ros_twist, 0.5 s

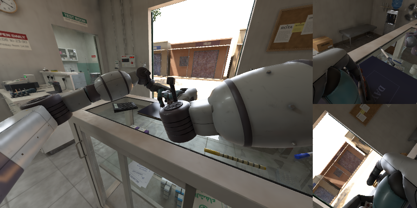R 719 217 157, 63 78 -5, 78 -63 5, 33, tips 23 21 138, 24 95 139, 8 54 92. L 784 260 44, -32 -48 -82, -83 56 -1, 35, tips 21 -20 153, 21 -95 155, 8 -56 79. Camera 257 47 278, 81 47 -36, 50 -86 0

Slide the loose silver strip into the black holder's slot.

right_twist: {linear: {x: 0.000, y: 0.000, z: 0.000}, angular: {x: 0.00, y: 0.00, z: 0.00}}
right_gripper: {position: 0.033}
right_thumb: {thumb_x: 0.000, thumb_y: 0.000, thumb_z: 0.000}
right_index: {index_x: 0.000, index_y: 0.000, index_z: 0.000}
right_middle: {middle_x: 0.000, middle_y: 0.000, middle_z: 0.000}
left_twist: {linear: {x: 0.001, y: 0.002, z: 0.005}, angular: {x: 0.00, y: 0.00, z: 0.00}}
left_gripper: {position: 0.042}
left_thumb: {thumb_x: 0.000, thumb_y: 0.011, thumb_z: 0.000}
left_index: {index_x: 0.000, index_y: -0.013, index_z: 0.000}
left_middle: {middle_x: 0.000, middle_y: 0.001, middle_z: 0.020}
